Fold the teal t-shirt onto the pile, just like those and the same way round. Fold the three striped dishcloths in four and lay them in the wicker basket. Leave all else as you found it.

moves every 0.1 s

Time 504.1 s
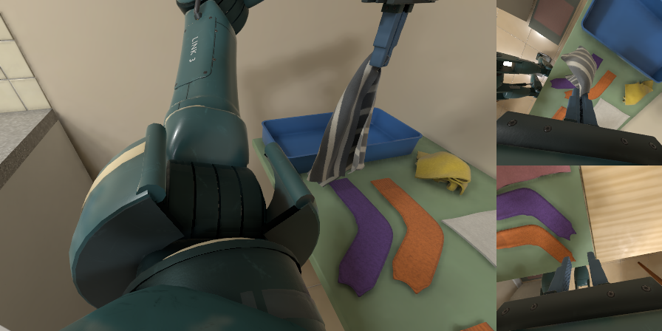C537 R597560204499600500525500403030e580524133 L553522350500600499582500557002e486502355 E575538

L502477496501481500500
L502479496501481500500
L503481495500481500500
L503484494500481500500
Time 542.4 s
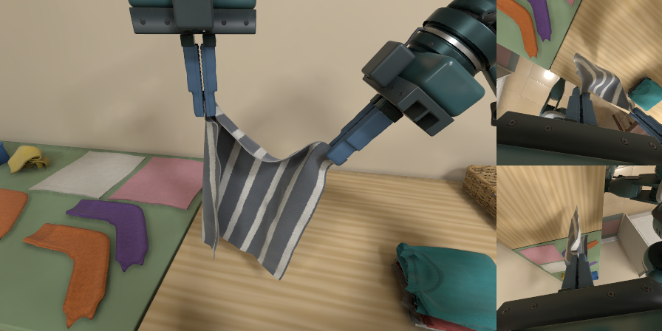C531 R523532312443582508484499401002e613508265 L486521318500600500599500512002e418490296 E508532

R501501499500500498500 L499503500500506500500
R502501498500500496500 L497505500500509500500
R503502498499500494500 L497505499500511500500
R503502498499500493500 L496506498499513500500
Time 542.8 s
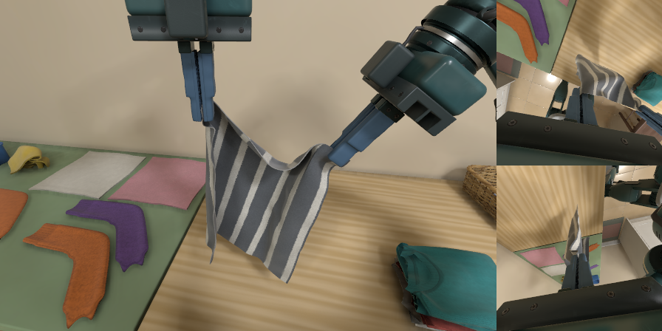C531 R524533312448585508484500401002e612506265 L485522318500600501600500500002e417491297 E508532

R503502498499500492500 L496507498499515500500
R503502497499500492500 L496508499500516500500
R503502497499500492500 L496508499500516500500e493501498
R504502497499500492500 L496508498500516500500e493497494
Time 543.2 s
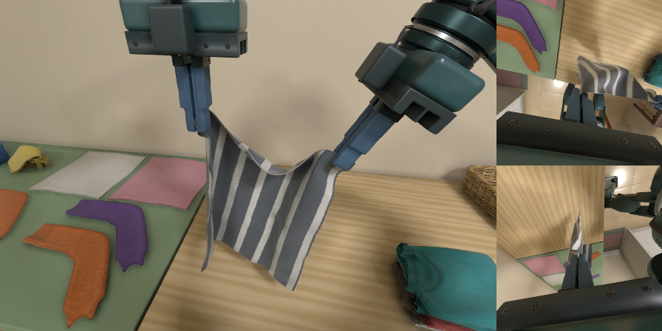C531 R525534311458591507484500401002e609503266 L484526317500600500598500478002e415494298 E508532

R504501497499500492500 L496507498500516500500e493500497
R504501497499500492500 L496507499500516500500e494505501
R503502498499500492500 L495508499500516500500e494507503
R503502497498500492500 L495508498500516500500e494508503
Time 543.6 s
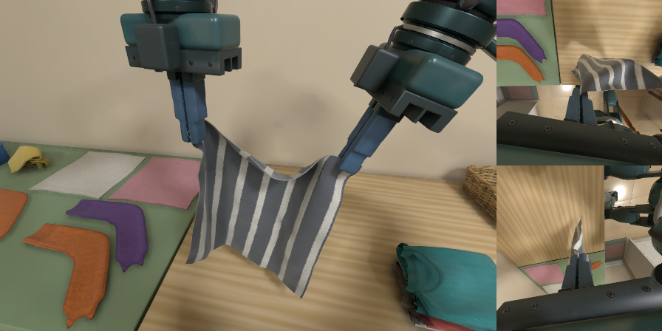C531 R527534310469595505484500401002e606500267 L482529316500600500590500456002e412495298 E508532

R504501497499500492500 L496508498499516500500e495508503
R504502497499499492500 L496507499499516500500e495508503
R504502497499500492500 L496507499500516500500e495507503
R503501497499500492500 L496508498500516500500e495507502
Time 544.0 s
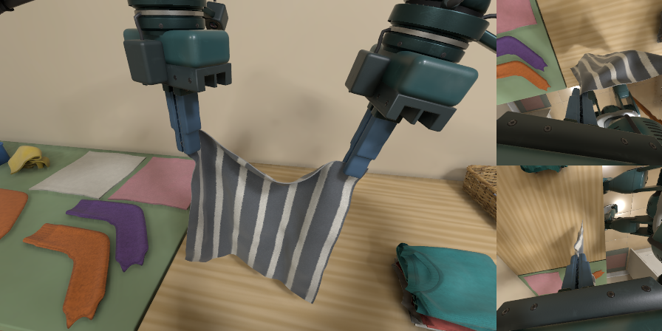C531 R529535308480598503485500401002e602497268 L480532316500600500577500436002e410498299 E508532

R503501497499500492500 L496508498500516500500
R504501498499500492500 L496508499500516500500
R504501498499500492500 L495507499500516500500
R503501497499500493500 L496507498500515500500
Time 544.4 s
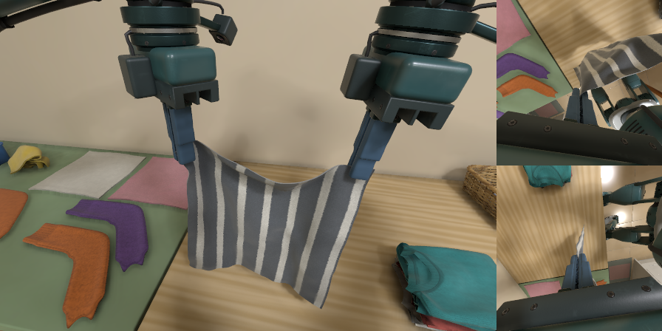C531 R530535307492600502484501401002e599494269 L478535315500600500559500419002e408501300 E508532

R503501497499500494500 L497506498500513500500
R502501498499500495500 L498505499500510500500
R502501499499500496500e495495499 L498503500500507500500
Re497496499 L499502500
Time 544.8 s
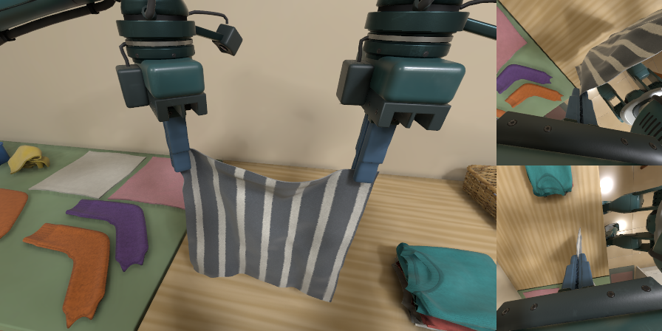C531 R531536306500600500484500401002e596492269 L477538315500600500546500411002e406504301 E508532

hold
hold
hold
hold
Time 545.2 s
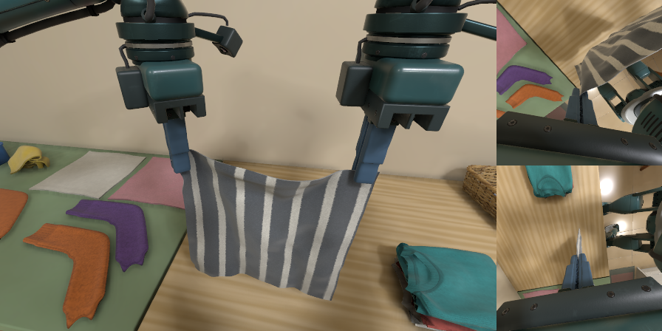C531 R531536306500600500484500401002e596492269 L477538315500600500546500411002e406504301 E508532

hold
hold
hold
hold
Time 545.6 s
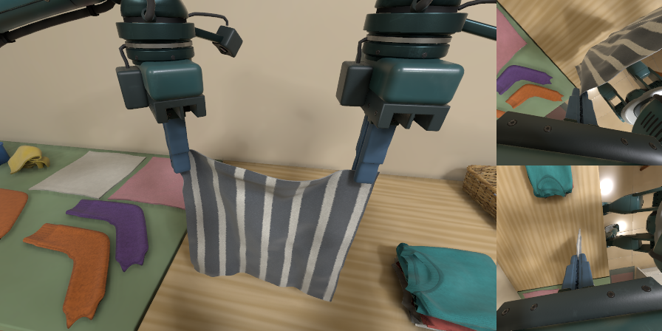C531 R531536306500600500484500401002e596492269 L477538315500600500546500411002e406504301 E508532

hold
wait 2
E499501
E493513
E482536
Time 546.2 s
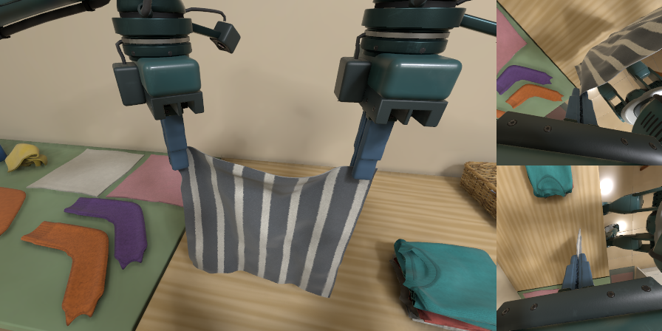C533 R530535307500600500486500401002e596491271 L476537315500600500547500412002e405503300 E507533

E471558
E469564
E476548
hold
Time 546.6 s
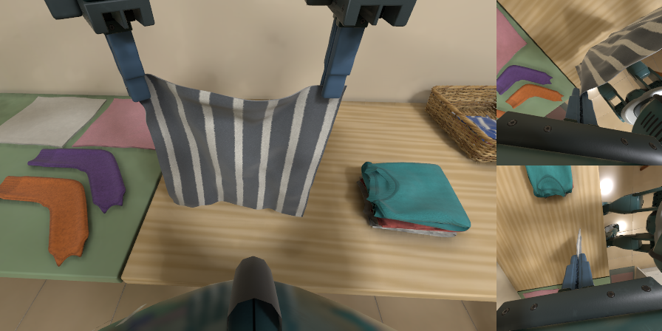C546 R521531313500600500497500400002e590487285 L466533315500600500557500418002e398499292 E501547

hold
hold
hold
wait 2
R500500498 L500500498
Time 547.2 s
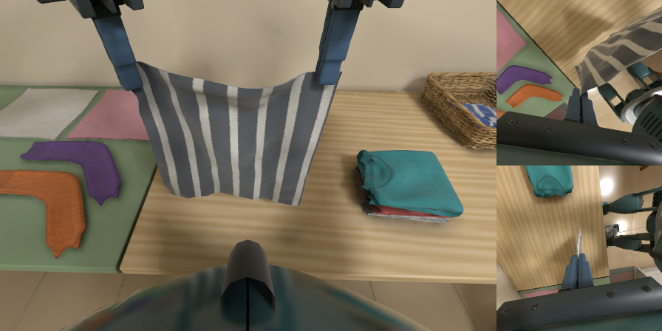C547 R520530314500600500499500400002e589486287 L465532315500600500558500419002e397498291 E500548

R500500496 L499500496
R501501493 L499501494
R501502492 L499502492
R502502490 L499502491
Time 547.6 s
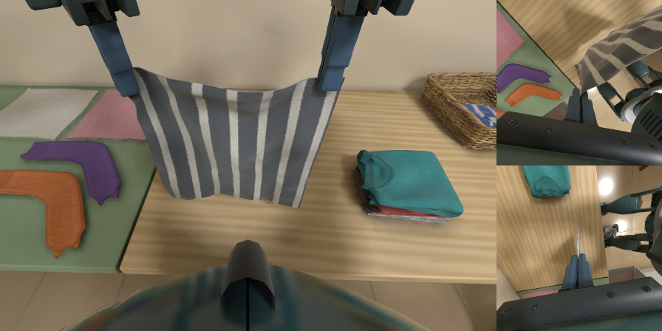C547 R520531311500600500498500400002e590486286 L465533312500600500558500419002e396499290 E500548

R502502488 L498502489499501500500e496498495
R502504487 L498504487
R502505486 L498505486
R502506485 L498506485
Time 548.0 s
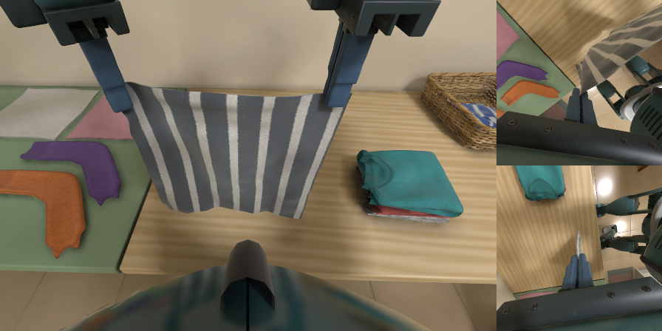C547 R521532305500600501499501400002e593486284 L464535306500600500557500418002e394498288 E500548

R502506484 L498506484
R502508483 L498507483
R502509483 L498509483
R502510487e505500495 L498511487
